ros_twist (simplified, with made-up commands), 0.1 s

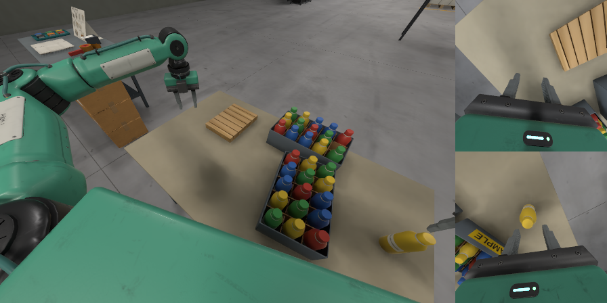R 344 -459 176, -1 0 -100, -68 -73 0, 48. L 578 339 227, 0 0 -100, 47 -88 0, 48. Base. Head 18 51. Camera 126 23 589, 59 19 -78, 31 -95 0

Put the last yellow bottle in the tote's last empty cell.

right_twist: {linear: {x: 0.045, y: 0.009, z: -0.068}, angular: {x: 0.00, y: 0.00, z: 0.00}}
right_gripper: {position: 0.048}
left_twist: {linear: {x: 0.000, y: 0.000, z: 0.000}, angular: {x: 0.00, y: 0.00, z: 0.00}}
left_gripper: {position: 0.048}
cmd_vel: {linear: {x: 0.000, y: 0.000}, angular: {z: 0.00}}
head: {pan: 0.00, tilt: 0.00}
